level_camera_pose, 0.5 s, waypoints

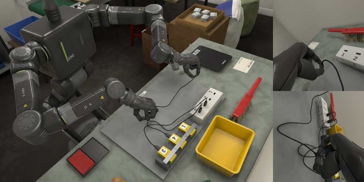R -8 713 534, 12 95 -29, 96 -3 28, 2, tips 18 34 106, 19 58 108, 7 45 63, -10 43 56, -22 42 51. L 225 674 761, 34 94 -1, -90 33 -28, 3, tips 14 -34 125, 15 -59 127, 7 -45 64, -10 -43 57, -22 -41 52. Base. Camera 790, -6 71 70, 100 8 0
R498678384512595471596497528002t500500500i500500500m500500500r500500500l500500500 L556669440534594499410533472003t500500500i500500500m500500500r500500500l500500500 B500500500

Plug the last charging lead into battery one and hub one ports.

R522681385523595480574496568000t501508497i501492496r500499501 L574668425545583467430510429000t502483494i503518493m500499499r500499499
